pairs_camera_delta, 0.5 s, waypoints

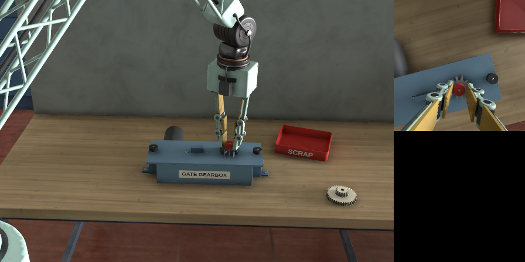R 97 25 1490, -1 87 50, 90 22 -37, 31. Base. Camera 884, 1 -87 -50

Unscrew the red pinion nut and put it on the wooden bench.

position x=+0 y=+0 z=+0 rotation rx=+0.0 ry=-0.9 rz=-0.5 grip=-16 | base forward=+0 left=+0 turn_left=+0.0
